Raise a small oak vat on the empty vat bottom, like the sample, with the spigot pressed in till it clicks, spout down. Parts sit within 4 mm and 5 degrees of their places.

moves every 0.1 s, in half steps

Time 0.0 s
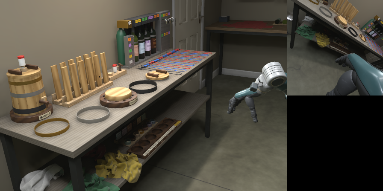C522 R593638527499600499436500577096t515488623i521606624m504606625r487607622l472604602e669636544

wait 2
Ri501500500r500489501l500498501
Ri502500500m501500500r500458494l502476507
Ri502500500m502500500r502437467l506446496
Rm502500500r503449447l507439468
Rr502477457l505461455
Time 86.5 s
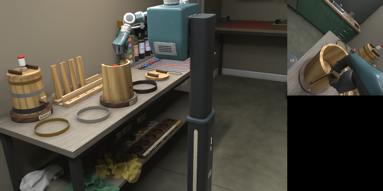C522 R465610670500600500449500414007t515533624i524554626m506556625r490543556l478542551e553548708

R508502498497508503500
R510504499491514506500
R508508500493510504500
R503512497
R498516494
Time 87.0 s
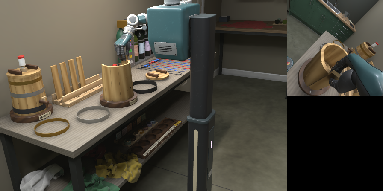C522 R467612670498600495443495418007t515533624i524554626m506556625r490543556l478542551e557550707

R498518494
R501520496
R503520497502500501500
R503514497
R501504496
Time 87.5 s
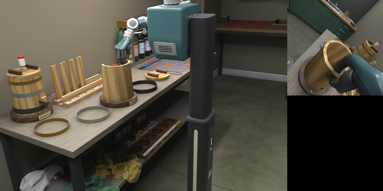C522 R467617670497600496443495418007t515533624i524554626m506556625r490543556l478542551e557551707

hold
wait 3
Rt502508498i499495498m500497499
R501496498t500499500i500499500m500499500
Ri500501500m500501500
R501494496t500499500i500502500m500502500
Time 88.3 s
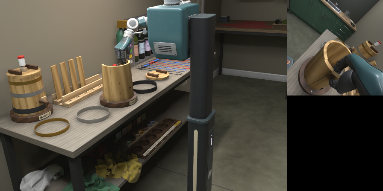C522 R467617670497600496443495418009t515531625i525555626m506556626r490543556l478542551e557551707

R501480496t500499500i500503500m500503500
R498464499500502500500t500498500i500503500m500503500
R490446501500508500500t500493500i499511500m500509500r500498504l501498502
R475436507500516500500t500492500i499512500m500511500l500499503
R444458523499532498500t500495500r500498507l501498506e472482503
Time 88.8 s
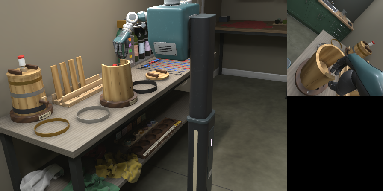C522 R464606671497600497438495422025t515525625i524565626m507565626r490541559l478540553e557549707

R415486537499548498500t500499500m500504500e450484505
R402502542499558498500r500500502l500500503e439484504
R402504542499560498500r500500502l500500502
R403502540502560499500r500500502l500500502
R403502540502560499500
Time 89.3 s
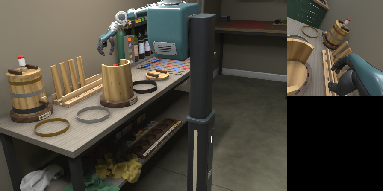C522 R439606682498600498408498462030t515524625i524570626m507569626r490541564l478540558e540544708

R401502540502560499500r500500502
R402504542502560499500e413480484
R402504542502558499500e409478476
R402502542502558499500
R402504542502560499500
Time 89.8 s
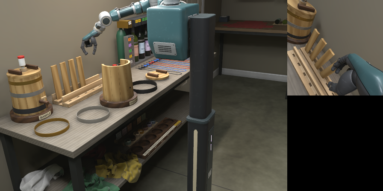C522 R411607694499600499401499516030t515524625i524570626m507569626r490541566l478540559e516539702

R407506539502558499500
R423502530502548499500
R446502522502534499500
R474502511502518501500
hold
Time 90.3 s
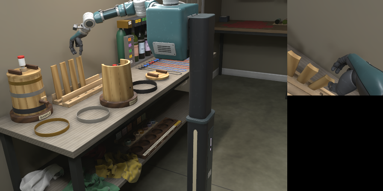C522 R393608702500600500414500551030t515524625i524570626m507569626r490541566l478540559e497541692

hold
R501498498500500500500
hold
hold
hold
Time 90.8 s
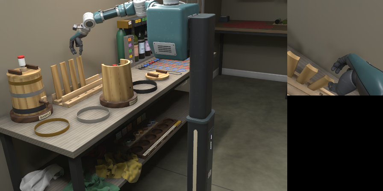C522 R393608702500600500414500551030t515524625i524570626m507569626r490541566l478540559e497542692

hold
R503514497e491504496
R502530499t500504500i500495500m500497500
R501538498t500506500i500493500m500494500
R501542498t500506500i500492500
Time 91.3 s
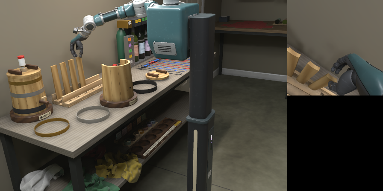C522 R393613703500600500414500551024t515527625i524566626m507567626r490541566l478540559e496543692

R501538498t500505500i500492500m500494500
R501530498t500505500i500492499m500494500
R501516496t500505500i500492499m500494500
Rt500505500i500493500m500494500
Rt500500499i500499500m500494500
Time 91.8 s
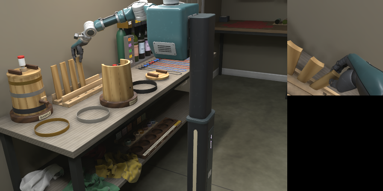C522 R393620703500600500414500551009t515533625i525556627m507557626r490541566l478540559e495547691

Rt500500499m500494500
Rt500508498i499494498m500498499
R501498498t501515497i498492498m499498498r500500498l500500499
Rt502520494i498490497m499496496r500500497l501500497
Ri497489496m499493496
